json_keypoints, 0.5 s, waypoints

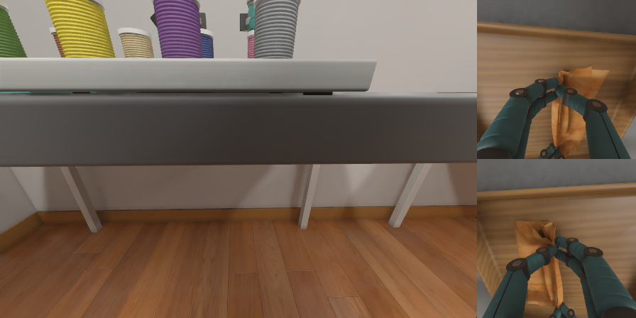R 667 -48 39, 7 0 -100, -100 -4 -7, 0, tips 0 -7 145, 12 6 148, -12 3 147. L 660 120 39, 7 -1 -100, 100 4 7, 0, tips 0 7 145, 12 -5 147, -12 -5 147. Base. Head 0 23. Camera 176 0 2, 92 0 -39, 0 -100 0
{"right": {"points": [658.4, -48.3, 158.6, 677.1, -47.5, 39.7, 657.2, -48.2, 38.2], "thumb": [0.0, -6.7, 145.0], "index": [11.5, 5.7, 147.8], "middle": [-11.5, 3.5, 146.7]}, "left": {"points": [651.9, 120.7, 158.5, 669.7, 120.4, 39.4, 649.8, 119.7, 38.1], "thumb": [0.0, 6.7, 144.7], "index": [11.5, -4.7, 146.7], "middle": [-11.5, -4.7, 146.5]}, "base": [0.0, 0.0, 0.000], "head": [0.002, 0.400]}

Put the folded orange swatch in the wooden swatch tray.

{"right": {"points": [605.7, -50.7, 178.1, 625.9, -50.0, 59.4, 606.0, -50.7, 57.7], "thumb": [0.0, 14.1, 133.6], "index": [11.5, -13.1, 138.2], "middle": [-11.5, -13.0, 138.0]}, "left": {"points": [599.3, 119.0, 178.9, 619.2, 118.7, 60.2, 599.3, 118.0, 58.5], "thumb": [0.0, -12.8, 133.2], "index": [11.5, 12.4, 138.0], "middle": [-11.5, 12.0, 138.0]}}
